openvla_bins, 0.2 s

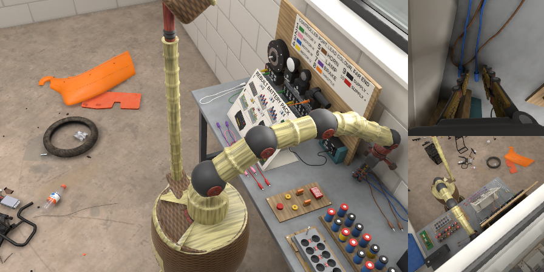R 722 174 1865, -11 58 80, -70 53 -48, 33. Base. Camera 1483, 1 -69 -72

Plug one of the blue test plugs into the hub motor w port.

127 130 129 128 129 128 50 128 128 128
